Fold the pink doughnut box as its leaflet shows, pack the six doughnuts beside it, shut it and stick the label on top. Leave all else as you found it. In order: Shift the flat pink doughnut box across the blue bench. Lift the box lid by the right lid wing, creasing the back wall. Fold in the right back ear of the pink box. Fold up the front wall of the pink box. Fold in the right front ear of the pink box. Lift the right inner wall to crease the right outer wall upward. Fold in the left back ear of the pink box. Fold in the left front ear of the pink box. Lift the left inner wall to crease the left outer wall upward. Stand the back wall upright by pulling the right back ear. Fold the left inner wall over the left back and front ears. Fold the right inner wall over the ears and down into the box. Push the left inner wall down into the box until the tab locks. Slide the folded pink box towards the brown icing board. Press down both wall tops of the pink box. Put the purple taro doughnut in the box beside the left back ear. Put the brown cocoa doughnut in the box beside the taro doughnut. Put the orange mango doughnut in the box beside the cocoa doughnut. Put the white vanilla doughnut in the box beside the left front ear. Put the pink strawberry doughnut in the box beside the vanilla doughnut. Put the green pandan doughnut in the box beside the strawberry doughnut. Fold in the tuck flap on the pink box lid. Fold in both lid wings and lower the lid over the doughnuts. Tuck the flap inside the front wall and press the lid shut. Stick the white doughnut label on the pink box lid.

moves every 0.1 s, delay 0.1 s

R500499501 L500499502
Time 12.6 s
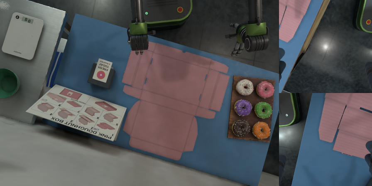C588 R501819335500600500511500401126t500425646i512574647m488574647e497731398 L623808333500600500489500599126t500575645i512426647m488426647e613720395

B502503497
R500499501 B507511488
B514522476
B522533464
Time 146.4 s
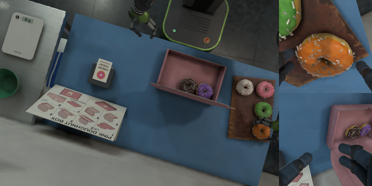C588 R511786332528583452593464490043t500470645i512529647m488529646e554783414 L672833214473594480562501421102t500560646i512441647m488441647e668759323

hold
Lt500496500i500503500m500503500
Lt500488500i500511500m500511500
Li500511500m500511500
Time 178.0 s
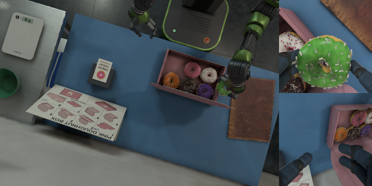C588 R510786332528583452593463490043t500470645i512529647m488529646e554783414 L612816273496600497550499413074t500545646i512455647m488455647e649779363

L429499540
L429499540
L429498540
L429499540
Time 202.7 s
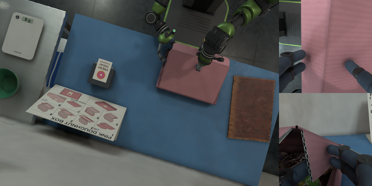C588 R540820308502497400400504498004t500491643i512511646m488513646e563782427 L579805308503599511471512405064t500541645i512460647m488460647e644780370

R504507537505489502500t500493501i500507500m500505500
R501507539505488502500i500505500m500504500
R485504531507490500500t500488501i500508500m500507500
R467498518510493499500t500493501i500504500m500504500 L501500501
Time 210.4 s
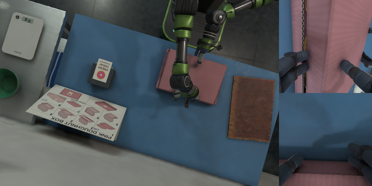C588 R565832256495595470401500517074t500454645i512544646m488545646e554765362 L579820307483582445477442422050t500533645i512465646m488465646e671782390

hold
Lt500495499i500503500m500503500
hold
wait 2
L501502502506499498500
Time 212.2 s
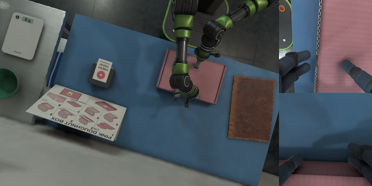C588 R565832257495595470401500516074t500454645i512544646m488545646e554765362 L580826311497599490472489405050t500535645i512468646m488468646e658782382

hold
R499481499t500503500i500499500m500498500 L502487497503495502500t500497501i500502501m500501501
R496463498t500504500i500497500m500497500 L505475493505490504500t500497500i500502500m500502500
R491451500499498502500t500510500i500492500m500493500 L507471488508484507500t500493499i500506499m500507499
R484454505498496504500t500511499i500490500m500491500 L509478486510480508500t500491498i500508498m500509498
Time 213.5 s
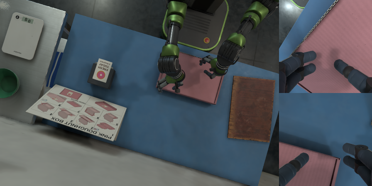C588 R537813272478587456405471490054t500464645i512536647m488536646e549774378 L589816297466594511539525411027t500522644i512478646m488478646e652781372

R443500541494483520500t500503500i500497500m500497500 L515497477516466513500t500493498i500505499m500505499
R443500541495483521500t500507499i500494499m500494499 L515497477517466513500t500495500i500505500m500505500
R443500541494483521500t500502500i500499500m500499500 L515497477517466514500
R443500541495482521500t500506499i500495499m500495499 L515497479516468513500t500500501i500501500m500501500
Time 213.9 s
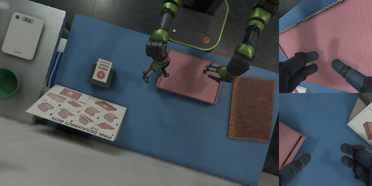C588 R520813283470578446416452476049t500467645i512533646m488533646e548779392 L593815290449586512561545435021t500519644i512480646m488481646e652780367

R443500541494482520500t500500501i500500501m500500501 L511498486511477509500t500494498i500505498m500505498
R443499541494482520500t500504500i500497500m500497500 L506498493t500498499i500502499m500502499
R443500541494482521500t500500501i500500501m500500501 Lt500495498i500504499m500504499
R443500541494482521500t500505499i500496499m500496499 Lt500503501i500499501m500499501
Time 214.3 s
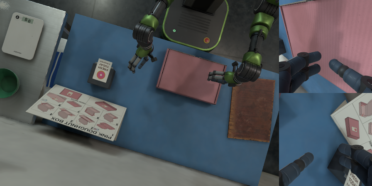C588 R500813296466566433436432465041t500472645i512530646m488530646e548781403 L597814283435576506570563467012t500514644i512485646m488485645e653780364

R443500541494482521500t500500501i500497500m500497500
R443500541494483521500t500503500 Lt500504502m500498501
R443500541494483521500t500500501i500498500m500498500
R446500539495484520500t500504499i500498500m500498500
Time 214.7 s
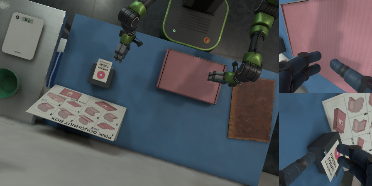C588 R477813311468551420466415460035t500474646i512526646m488527646e549782409 L597814283435576505571563468014t500516645i512485646m488485646e653780364

R461500528496488514500t500499500
R480499515t500499500
hold
hold
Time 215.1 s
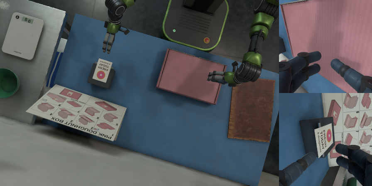C588 R463813320473541413487409461032t500476645i512525646m488525646e547782410 L597814283435576505571563468016t500517646i512484646m488485646e653780364

hold
hold
hold
hold
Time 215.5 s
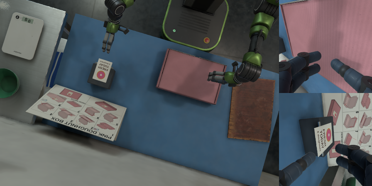C588 R462813321473541413488409461033t500475646i512524646m488525646e547782410 L597814283435576505571563468016t500517646i512484646m488485646e653780364

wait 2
R499512492
R497524484
R495531477
R494527476
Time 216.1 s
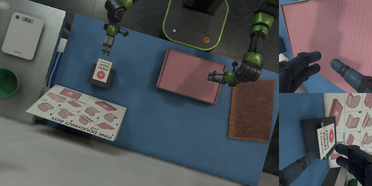C588 R462817317473541413488409461033t500475646i512524646m488525646e546782409 L597814283435576505571563468016t500517646i512484646m488485646e653780364

R493517475
R494509476
R496502483
hold
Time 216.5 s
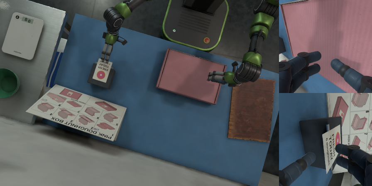C588 R459824309473541413488409461033t500475646i512524646m488525646e541781405 L597814283435576505571563468016t500517646i512484646m488485646e653780364

R500499498
Rt500504500i500497500m500497500
Rt500505500i500496500m500496500
Rt500505500i500496500m500496500
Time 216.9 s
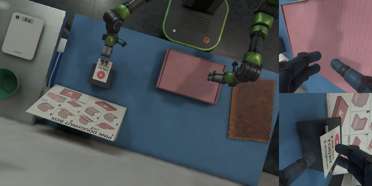C588 R459824307473541413488409461029t500477646i512523646m488523646e539780403 L597814283435576505571563468016t500517646i512484646m488485646e653780364

Rt500505500i500496500m500496500
Rt500505500i500496500m500496500
Rt500505500i500496500m500496500
Rt500505500i500496500m500496500
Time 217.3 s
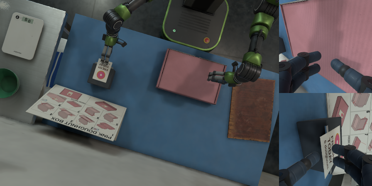C588 R459824307473541413488409461018t500483646i512518646m488519646e539780403 L597814283435576505571563468016t500517646i512484646m488485646e653780364

Rt500505500i500496500m500496500
Rt500505500i500496500m500496500
Rt500505500i500496500m500496500
Rt500505500i500496500m500496500
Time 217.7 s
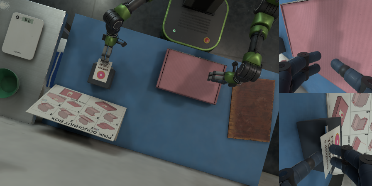C588 R459824307473541413488409461009t500488646i512514646m488515646e539780403 L597814283435576505571563468016t500517646i512484646m488485646e653780364

Rt500505500i500496500m500496500
Ri500496500m500496500
Ri500496500m500496500
Rt500501500i500501500m500498500
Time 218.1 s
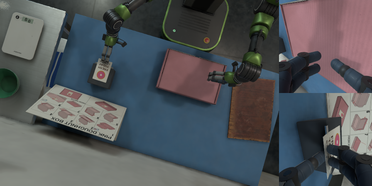C588 R459824307473541413488409461000t500493646i512510647m488510647e539780403 L597814283435576505571563468016t500517646i512484646m488485646e653780364

Rt500504498i500498499m500499499
Rt500508496i500496498m500497498
Ri500495498m500496498
R501498501m500495498
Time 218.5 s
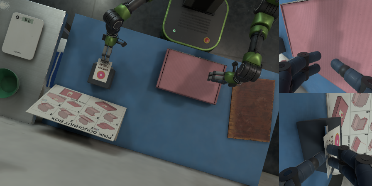C588 R459824307473541413488409461000t500495645i512510646m488510646e539780403 L597814283435576505571563468016t500517646i512484646m488485646e653780364

R501493502
R502487504t500505498
R503479508501500500500i500495498
R504473512
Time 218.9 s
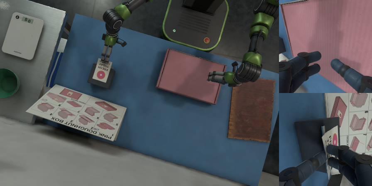C588 R459821307473541413488409461000t500496645i512510646m488510646e540780403 L597814283435576505571563468016t500517646i512484646m488485646e653780364

R506466517502500500500
R507462520503500499500
R508459522503500499500
R508460522503500499500
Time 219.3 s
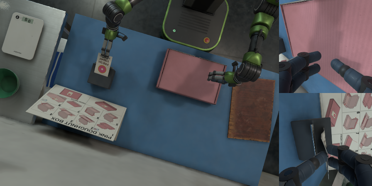C588 R461810313473543414487410458000t500496645i512509646m488509646e542781406 L597814283435576505571563468016t500517646i512484646m488485646e653780364

R506471516
hold
hold
R501499501500500500500
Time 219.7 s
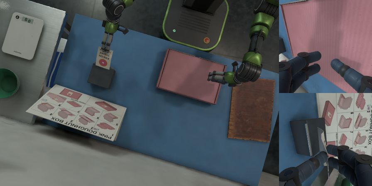C588 R462802318473546415486411456000t500496645i512509646m488509646e543781407 L597814283435576505571563468016t500517646i512484646m488485646e653780364

hold
hold
R523499496
R545499490
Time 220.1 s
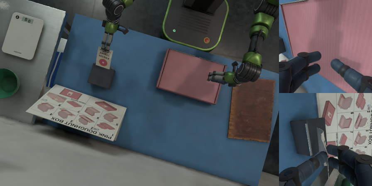C588 R462802318473546415486411456000t500496645i512509646m488509646e543781407 L597814283435576505571563468016t500517646i512484646m488485646e653780364

R564499487501500500500
R569499486
R570499486501499500500
R569500486
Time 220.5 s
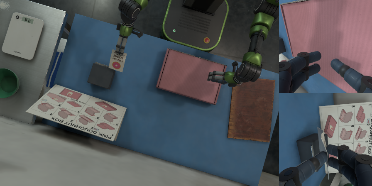C588 R482802314473547416486412455000t500496645i512509646m488509646e552782412 L597814283435576505571563468016t500517646i512484646m488485646e653780364

R568500486500499499500
R568500486500499499500
R568500486
R568500486501499499500
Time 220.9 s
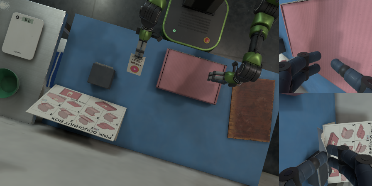C588 R506802309473547416486412455000t500496645i512509646m488509646e558783420 L597814283435576505571563468016t500517646i512484646m488485646e653780364

R568500486
R568500486
R568500486
R568500486501499500500
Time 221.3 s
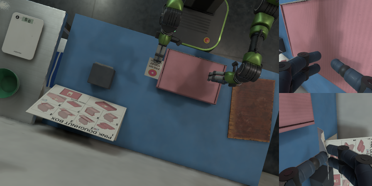C588 R529802305474548417486412454000t500496645i512509646m488509646e558782425 L597814283435576505571563468016t500517646i512484646m488485646e653780364

R568500486
R568500486501498499500
R568500486
R567500486
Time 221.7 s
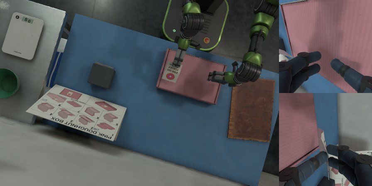C588 R552803300474549417486413453000t500496645i512509646m488509646e556783422 L597814283435576505571563468016t500517646i512484646m488485646e653780364

R563503487501499500500
R556506488
R540514492
R523522497501499499500 L498500501
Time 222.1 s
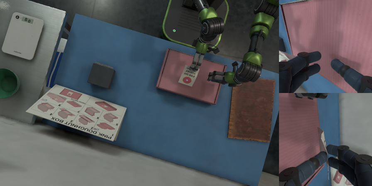C588 R571804296475550417486413452000t500496645i512509646m488509646e557783414 L597814283435576505571563468016t500517646i512484646m488485646e653780364

R510527502503499498500t500503499i500494498m500495498 L485502499
R504527506506499497500 L469503497
R502526508509500497500 L458505495
R502524509512500496500 L454506494
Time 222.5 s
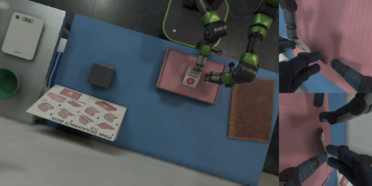C588 R577813296476554419485416448000t500495645i512509646m488509646e558782412 L591815282435576505571563468016t500517646i512484646m488485646e652779362

R502522508513500496500 L455507495
R502520507513500496500 L458508496
R502514505510500497500 L466512500
L475515502
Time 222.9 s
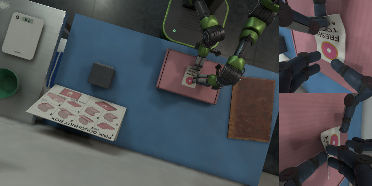C588 R578820298478565427482424438000t500495645i512509646m488509646e559782409 L578817280435576505571563468016t500517646i512484646m488485646e645776356

L485516503
L492515503
L497510502
Rt500503499i500496498m500497499
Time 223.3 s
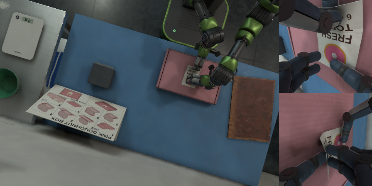C588 R578822299479569430481427434000t500495645i512509646m488509646e559782408 L571823280435576505571563468013t500514645i512484646m488485646e642775355

R500498499502500499500t500501500i500499500m500499500
R499496497503500499500t500499500i500501500m500501500 Lt500506502
R499496497503500499500t500498500i500502500m500502500 Lt500507502
R499497498t500496500i500504500m500504500 Lt500508503
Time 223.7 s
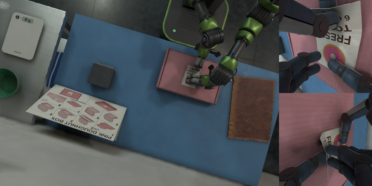C588 R578822298480570432480429433000t500494646i512510647m488510646e560782407 L571823280435576505571563468011t500512644i512484646m488485646e642775355

Rt500495500i500505500m500505500 Lt500509503
Rt500487500i500507500m500508500 Lt500510503
R500500502502500499500t500487499i500505500m500504500 Lt500511504
R501500502504500498500t500488499i500503500 Lt500511504
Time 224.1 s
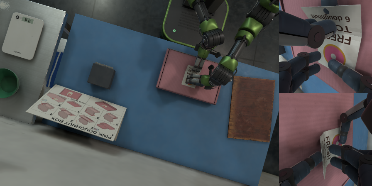C588 R578821298480571433480430432013t500485646i512515646m488516646e560782405 L571823280435576505571563468011t500513644i512484646m488485646e642775355

R501501503506500498500 Lt500512504
R501501504507500498500t500500501 Lt500512504
R502500506t500504501 Lt500513504
R502500508
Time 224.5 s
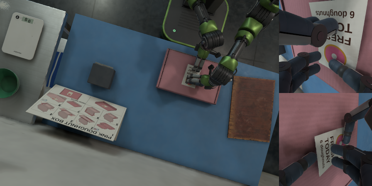C588 R578822299481575437479434428023t500477645i512517646m488517646e560782403 L571823280435576505571563468012t500514644i512484646m488485646e642775355

R503499510t500503500 Lt500514504
R503499510
R502499507 Lt500515504
Lt500515504
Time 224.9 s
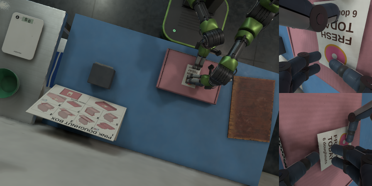C588 R579822302482577438479436426018t500481646i512517646m488517646e560782404 L571823280435576505571563468013t500515645i512484646m488485646e642775355

Lt500516504
hold
Lt500517504
hold
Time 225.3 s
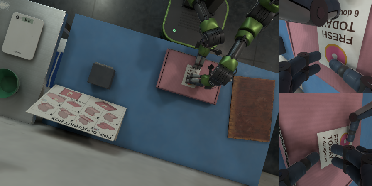C588 R579822303482577438479436426018t500481646i512517646m488517646e560782405 L571823280435575505571563468013t500515645i512484646m488485646e642775355

hold
Lt500517504
R500500501 Lt500518504
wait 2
R499493512 Lt500519504
R498487522500499500500t500497500i500503500m500503500 L501504501
R494485525499499500500 L501497502
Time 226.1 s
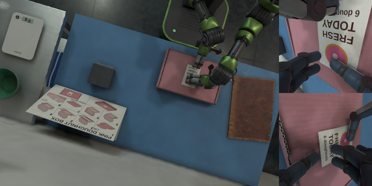C588 R579821305482577438479436426018t500481646i512517646m488517646e560782406 L571823280435575505570563468014t500516645i512484646m488485646e642775355

R489487521498498500500t500496500i500504500m500505500 L502491505
R483489516497498501500t500497500i500504500 L504491518t500518504
R480490514497497501500t500496500i500504500m500504500 L506497529t500513503
R479490514497497501500t500496500i500504500m500504500 L505507529t500507501
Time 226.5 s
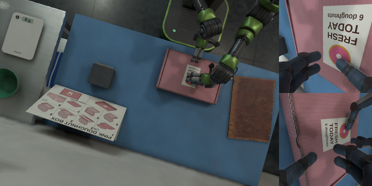C588 R574816311483575436480434427027t500477646i512522646m488522646e557783414 L571820282435576505571563468026t500528648i512484646m488485646e642776356

R479491514496497501500t500496500i500504500m500504500 L504514519t500503500
R478491513496497501500t500496500i500505500m500505500 L502515509t500501500
R478492512496497501500t500496500 L501511505t500502501
R477491511497497501500t500495500i500505500m500505500 L501501507t500504502
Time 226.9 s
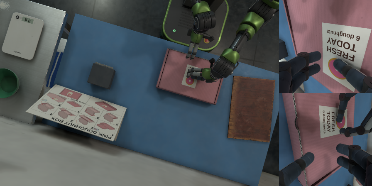C588 R568814315485573433483431429036t500473646i512526647m488526646e555782421 L572821288435576504571563467020t500522646i512484646m488485646e645778361

R478492512497497501500 L502493513t500505502
R478491513496498501500t500495500i500505500m500505500 L506492525t500505502
R479491514496498501500m500504500 L510496533t500503501
R479490514496498501500t500495500i500505500m500505500 L510505529t500496499
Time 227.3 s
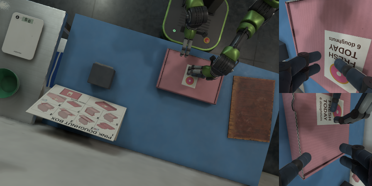C588 R559810319487569429486428432048t500467646i512532647m488532646e555782428 L572821292435576505571563468022t500524648i512484646m488485646e646779364

R479491514496497501500 L506512517t500494498
R479491513497497501500t500495500i500505500m500506500 L503512505t500494498
R478492512497497501500m500504500 L501506501
R478492512497497501500t500495500i500506500m500506500 L503495500
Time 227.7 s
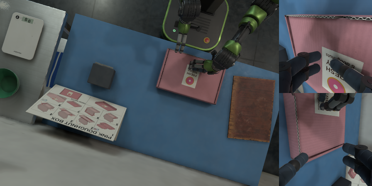C588 R552807323489566426489425434058t500462646i512537647m488537646e556781435 L575823298435576505571563468013t500515645i512484646m488485646e650780369

R478492513496497501500i500504500m500504500 L508484500500498501500t500506500i500497500m500496500
R479491514496497501500t500495500i500506500m500506500 L519479500500495503500t500506500
R481491513496498502500t500496500m500504500 L531479500501492505500i500496500m500496500
R487493509 L539483500501490506500t500504500i500496500m500496500
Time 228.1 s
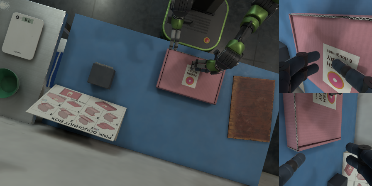C588 R544805327491563423492423437069t500457646i512542647m488543646e559780441 L578819298433575503571564470021t500520645i512482646m488482646e651781370

R493496505 L542484498501489506500t500505500i500495500m500495500
L542484498501489506500i500496500
R500500501500500500500 L542484498501489505500t500504500i500495500m500496500
L542485499501489505500t500503500i500496500m500496500
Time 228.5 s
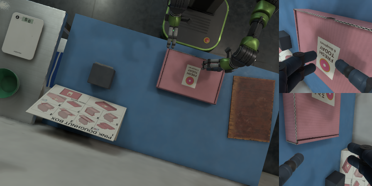C588 R542803329491562422494421438072t500455646i512544647m488544646e561779443 L592813297428570495569570480031t500525645i512477646m488477646e658782377

L541485499501489505500t500504500i500495500m500495500
L541484499501489506500t500504500i500496500m500496500
L542484499501489506500t500504500i500496500m500496500
L542484498501489506500t500504500i500496500m500496500
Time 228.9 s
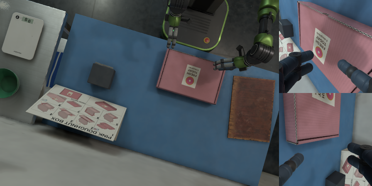C588 R542803329491562422494421438072t500455646i512544647m488544646e561779443 L606808296425565486566574490040t500529645i512472646m488472646e662783384

L539486499501490505500
L527490499500493503500
L514494501
hold
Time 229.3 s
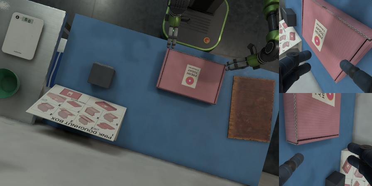C588 R542803329491562422494421438072t500455646i512544647m488544646e561779443 L618803296424561479563578497047t500533645i512469646m488469646e663783389

hold
hold
hold
hold
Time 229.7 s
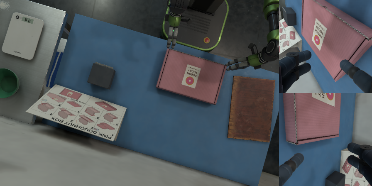C588 R542803329491562422494421438072t500455646i512544647m488544646e561779443 L618803296424561478563578497047t500533645i512469646m488468646e663783389

hold
hold
hold
hold
